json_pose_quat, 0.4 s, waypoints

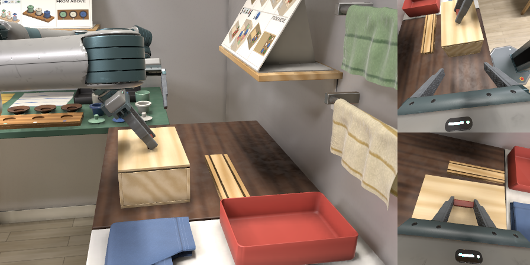R 543 -88 124, 57 0 -82, 0 -100 0, 59. L 547 180 142, 0 -61 -79, -100 0 0, 124. Base. Camera 476 -1122 532, 18 92 -35, 98 -19 0
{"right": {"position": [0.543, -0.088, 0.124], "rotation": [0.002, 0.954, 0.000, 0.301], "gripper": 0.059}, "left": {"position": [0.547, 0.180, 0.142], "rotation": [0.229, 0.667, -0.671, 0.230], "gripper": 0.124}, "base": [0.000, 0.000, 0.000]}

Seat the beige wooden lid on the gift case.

{"right": {"position": [0.543, -0.088, 0.118], "rotation": [0.002, 0.954, -0.007, 0.300], "gripper": 0.050}, "left": {"position": [0.546, 0.179, 0.142], "rotation": [0.228, 0.667, -0.671, 0.229], "gripper": 0.123}, "base": [0.000, 0.001, 0.001]}
